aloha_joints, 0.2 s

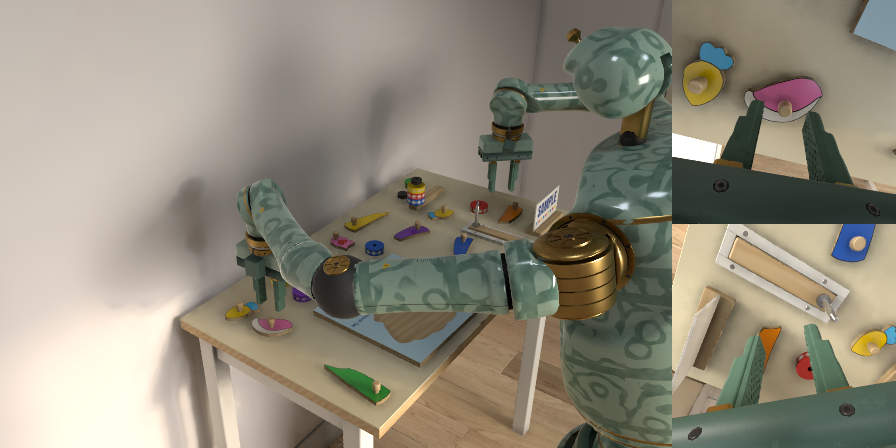R joints 102 67 -85 116 -128 113 -121, 475 -322 122, 0 0 -100, 74 67 0, 35. L joints 92 31 -73 61 112 -114 -20, 658 270 64, 0 0 -100, -100 -8 0, 35. Torso joints 196. Base. Camera -117 1014 826, 55 -68 -49, -78 -62 -3
[1.600, 0.541, -1.271, 1.064, 1.963, -1.991, -0.350, 0.32, 1.783, 1.169, -1.481, 2.020, -2.227, 1.978, -2.107, 0.32, 0.196, 0.000, 0.000, 0.000]

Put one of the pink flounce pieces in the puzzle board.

[1.549, 0.550, -1.260, 1.060, 1.911, -1.930, -0.398, 0.24, 1.783, 1.169, -1.481, 2.020, -2.227, 1.978, -2.107, 0.32, 0.196, 0.000, 0.000, 0.000]
